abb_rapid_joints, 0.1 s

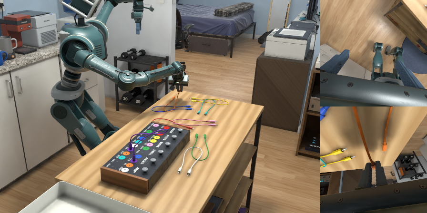R joints 65 22 -62 65 87 -71 133, 597 -52 870, 10 57 -81, -98 19 1, 10. L joints -20 126 52 115 -48 97 -130, 331 251 1152, 0 0 -100, 0 -100 0, 110. Torso joints 356. Base. Camera 546 -1992 1621, -3 91 -41, 100 4 1
T_ROB_R: MoveAbsJ [65.4,22.2,-61.6,64.8,87.0,-70.9,133.1], vmax, fine, tool0;
T_ROB_R: g_MoveTo 10.3;
T_ROB_L: MoveAbsJ [-20.0,126.4,52.0,114.7,-47.8,96.7,-129.9], vmax, fine, tool0;
T_ROB_L: g_MoveTo 110.0;
Set_torso [356.4];
Set_base [0.0,0.0,0.0];

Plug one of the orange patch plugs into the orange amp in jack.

T_ROB_R: MoveAbsJ [73.3,18.8,-63.1,59.3,88.7,-83.4,124.7], vmax, fine, tool0;
T_ROB_R: g_MoveTo 0.0;
